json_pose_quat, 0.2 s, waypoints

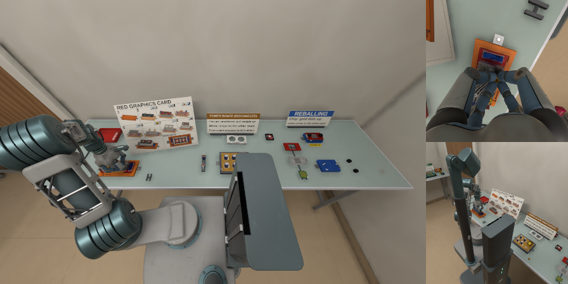R 446 -279 62, 0 0 -100, 47 88 0, 10, tips 0 -15 157, 15 0 157, 0 14 157, -14 0 157. Base. Head -90 52. Camera -60 88 746, 0 -62 -79, -100 0 0
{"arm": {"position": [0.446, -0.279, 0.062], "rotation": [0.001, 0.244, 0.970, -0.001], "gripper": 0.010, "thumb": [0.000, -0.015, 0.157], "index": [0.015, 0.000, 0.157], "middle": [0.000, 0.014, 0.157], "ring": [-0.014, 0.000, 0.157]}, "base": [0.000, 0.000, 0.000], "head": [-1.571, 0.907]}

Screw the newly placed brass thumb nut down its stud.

{"arm": {"position": [0.446, -0.280, 0.062], "rotation": [0.001, 0.491, 0.871, -0.002], "gripper": 0.000, "thumb": [0.000, -0.010, 0.154], "index": [0.010, 0.000, 0.154], "middle": [0.001, 0.006, 0.153], "ring": [-0.007, 0.000, 0.153]}}
